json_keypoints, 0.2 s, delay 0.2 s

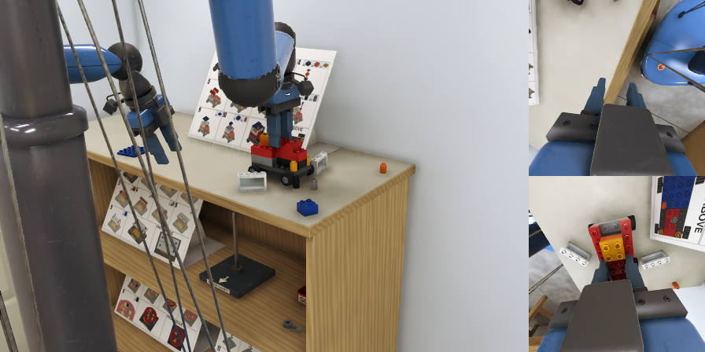R 449 10 95, 0 -1 -100, 100 2 0, 30. L 250 170 85, 33 -9 -94, -93 -19 -31, 40. Base. Camera -445 -737 458, 69 62 -36, 66 -75 -3
{"right": {"points": [448.9, 11.3, 214.5, 423.8, 9.9, 94.5, 474.2, 10.7, 94.5]}, "left": {"points": [210.5, 181.1, 197.5, 222.3, 164.7, 75.4, 278.5, 176.2, 94.2]}, "base": [0.0, 0.0, 0.000]}

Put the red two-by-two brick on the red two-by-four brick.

{"right": {"points": [448.7, -0.8, 213.5, 438.8, -1.9, 93.5, 458.8, -1.6, 93.5]}, "left": {"points": [210.7, 181.1, 197.2, 222.4, 164.6, 75.1, 278.6, 176.1, 93.9]}}
